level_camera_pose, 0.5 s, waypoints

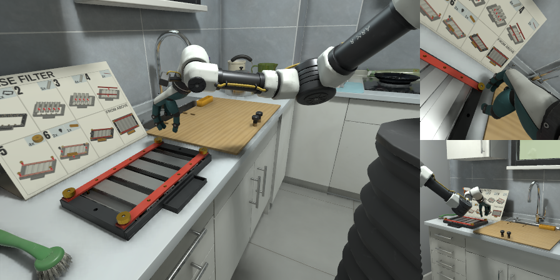R -138 273 685, 0 100 0, -85 0 53, 37, tips 15 21 124, 24 73 125, 6 73 125, -10 40 66, -21 39 60. Base. Camera 359, -1 43 91, 100 2 0
R465568421500600500415500553037t500500500i500500500m500500500r500500500l500500500 B500500500

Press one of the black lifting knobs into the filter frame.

Rl499500499 B516520330
